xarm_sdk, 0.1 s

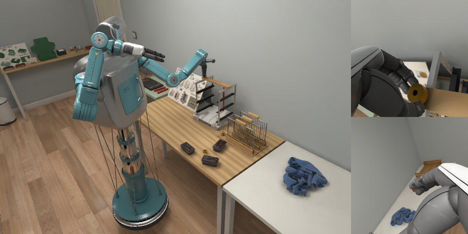R 420 -197 1549, 35 80 -49, 92 -39 1, 96, tips 15 -12 123, 21 106 124, 4 106 125. L 379 610 1130, 1 0 -100, 33 -94 1, 23, tips 13 -29 124, 24 -67 125, 6 -66 125. Base. Camera 952 -1103 1871, -38 76 -52, 91 40 -8
right.set_servo_cartesian([419.9, -196.9, 1548.7, 178.8, -60.5, 68.0])
right.set_gripper_position(850)
right.move_thumb(15.0, -12.0, 123.1)
right.move_index(21.2, 105.6, 124.3)
right.move_middle(4.0, 106.3, 125.3)
left.set_servo_cartesian([378.6, 610.2, 1129.6, 179.7, -0.7, 19.5])
left.set_gripper_position(205)
left.move_thumb(13.4, -28.5, 123.8)
left.move_index(23.8, -67.3, 124.9)
left.move_middle(6.2, -65.9, 124.5)
base.move(0.0, 0.0, 0.0)

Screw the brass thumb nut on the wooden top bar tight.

right.set_servo_cartesian([419.0, -196.4, 1549.0, 178.7, -60.5, 68.1])
left.set_servo_cartesian([377.2, 611.2, 1128.7, 180.2, -0.7, -6.0])
left.set_gripper_position(58)
left.move_thumb(16.0, -37.4, 121.7)
left.move_index(23.7, -64.1, 124.5)
left.move_middle(6.2, -64.6, 123.9)
base.move(0.1, -0.1, 0.0)
